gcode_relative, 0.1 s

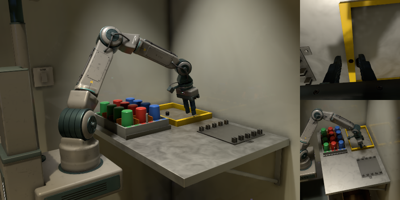R 629 22 58, 22 0 -97, -1 100 0, 32. Base. Camera -288 -1002 413, 54 81 -21, 83 -56 -3

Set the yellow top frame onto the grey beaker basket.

G91 G1 X0.3 Y0.2 Z-9.2
